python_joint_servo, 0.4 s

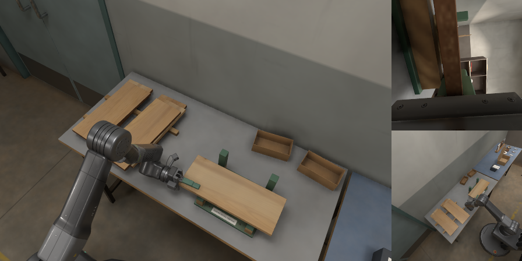R joints -3 67 76 88 -89 54, 585 -196 92, 10 -100 1, -2 1 100, 16. Torso joints 471. Base. Camera 159 -446 1148, 51 31 -80, 52 -86 0
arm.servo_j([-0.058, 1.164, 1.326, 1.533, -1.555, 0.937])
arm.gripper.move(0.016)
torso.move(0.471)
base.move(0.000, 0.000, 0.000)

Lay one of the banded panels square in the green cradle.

arm.servo_j([-0.060, 1.197, 1.290, 1.520, -1.592, 0.940])
arm.gripper.move(0.000)
